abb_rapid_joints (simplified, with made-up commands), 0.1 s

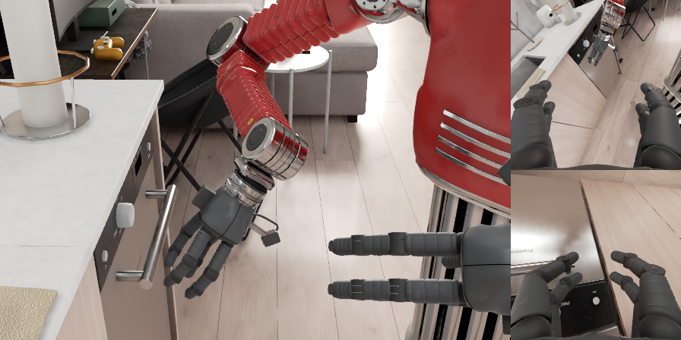R joints 3 65 -39 140 3 -82 13, 387 -339 757, 60 -23 -77, 57 80 19, 46, tips 18 -32 147, 18 30 147, -18 30 147, -18 -30 147. L joints 37 35 -27 128 -90 78 -147, 395 30 977, -2 -84 -53, -87 28 -41, 126, tips 18 74 147, 18 -74 147, -18 -74 147, -18 74 147. Torso joints 384. Camera 792 253 1329, -60 -64 -49, -72 69 -1
T_ROB_R: MoveAbsJ [3.2,64.8,-39.2,139.8,3.0,-81.8,13.4], v10, fine, tool0;
T_ROB_R: g_MoveTo 46.5;
T_ROB_R: Set_thumb [18.4,-32.4,146.8];
T_ROB_R: Set_index [18.4,30.0,146.9];
T_ROB_R: Set_middle [-18.4,30.0,146.9];
T_ROB_R: Set_ring [-18.4,-30.0,146.9];
T_ROB_L: MoveAbsJ [37.1,35.3,-27.2,128.2,-90.5,77.8,-146.7], v10, fine, tool0;
T_ROB_L: g_MoveTo 126.1;
T_ROB_L: Set_thumb [18.4,74.0,146.6];
T_ROB_L: Set_index [18.4,-74.1,146.5];
T_ROB_L: Set_middle [-18.4,-74.1,146.5];
T_ROB_L: Set_ring [-18.4,74.1,146.5];
Set_torso [384.0];

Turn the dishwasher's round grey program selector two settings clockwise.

T_ROB_R: MoveAbsJ [-1.3,62.4,-41.7,139.5,-13.6,-84.5,18.5], v200, fine, tool0;
T_ROB_R: g_MoveTo 41.4;
T_ROB_R: Set_thumb [18.4,-30.4,146.8];
T_ROB_R: Set_index [18.4,31.1,146.9];
T_ROB_R: Set_middle [-18.4,31.1,146.9];
T_ROB_R: Set_ring [-18.4,-31.1,146.9];
